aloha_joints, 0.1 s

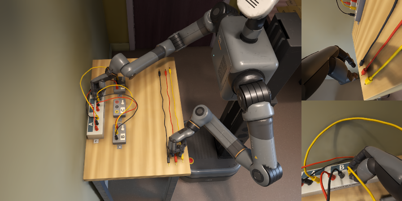R joints 34 20 -37 83 21 -56 88, 695 -23 76, 14 65 -75, 89 -41 -20, 0, tips 7 36 123, 24 52 124, 6 45 64, -14 43 56. L joints -16 55 -56 133 -47 -100 60, 321 293 49, 8 70 -71, -97 -10 -21, 7, tips 17 -30 124, 25 -63 125, 6 -44 75, -13 -41 67. Torso joints 662. Base. Camera 480 724 1187, -4 -54 -84, -100 6 1
[-0.277, 0.955, -0.973, 2.329, -0.819, -1.737, 1.040, 0.07, 0.017, -0.030, 0.124, 0.025, -0.063, 0.125, 0.006, -0.044, 0.075, -0.013, -0.041, 0.067, 0.600, 0.349, -0.645, 1.453, 0.364, -0.977, 1.534, 0.00, 0.007, 0.036, 0.123, 0.024, 0.052, 0.124, 0.006, 0.045, 0.064, -0.014, 0.043, 0.056, 0.662, 0.000, 0.000, 0.000]

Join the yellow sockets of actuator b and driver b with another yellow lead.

[-0.273, 0.952, -0.971, 2.323, -0.813, -1.735, 1.038, 0.07, 0.017, -0.030, 0.124, 0.025, -0.063, 0.125, 0.006, -0.044, 0.075, -0.013, -0.041, 0.067, 0.600, 0.339, -0.651, 1.418, 0.361, -0.949, 1.529, 0.00, 0.019, 0.058, 0.115, 0.022, 0.033, 0.115, 0.006, 0.044, 0.064, -0.014, 0.043, 0.056, 0.662, 0.000, 0.000, 0.000]
